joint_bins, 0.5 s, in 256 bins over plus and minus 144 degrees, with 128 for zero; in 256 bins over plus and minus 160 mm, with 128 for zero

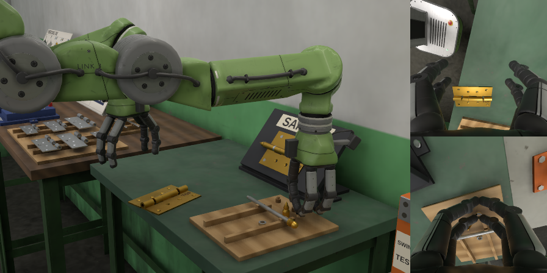R joints 11 28 48 16 143 113 -121, 631 -302 34, 0 0 -100, -29 -96 0, 0, tips 18 -5 146, 18 8 146, -18 9 146, -18 -9 146. L joints -20 -32 89 52 126 140 -18, 432 70 71, 0 0 -100, 96 28 0, 104, tips 18 60 147, 18 -60 147, -18 -60 147, -18 60 147. Torso joints 727. Base. Camera 25 -913 415, 50 82 -28, 85 -53 0

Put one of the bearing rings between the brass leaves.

120 98 148 149 120 124 145 0 128 128 128 128 128 128 128 128 128 128 128 128 128 128 128 128 128 128 128 211 128 128 128 128 128 128 128 128 128 128 128 128 128 128 128 128
